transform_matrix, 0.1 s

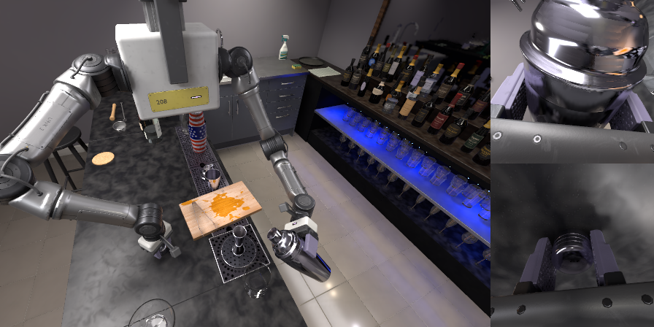R 409 -188 1000, 0 0 -100, 64 -77 0, 40. L 656 184 1135, 76 -65 0, -39 -47 -79, 83. Base. Camera 857 -103 1745, -67 33 -67, 40 91 5
right matrix: 0.766 0.643 -0.002 0.409 0.643 -0.766 -0.002 -0.188 -0.003 0.001 -1.000 1.000; gripper: 0.040
left matrix: -0.515 -0.390 0.763 0.656 -0.604 -0.466 -0.646 0.184 0.608 -0.794 0.004 1.135; gripper: 0.083
base: 0.000 0.000 0.000

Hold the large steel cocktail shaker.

right matrix: 0.766 0.642 -0.001 0.410 0.642 -0.766 -0.003 -0.188 -0.002 0.001 -1.000 0.999; gripper: 0.031
left matrix: -0.507 -0.276 0.816 0.687 -0.713 -0.398 -0.578 0.187 0.484 -0.875 0.005 1.121; gripper: 0.073
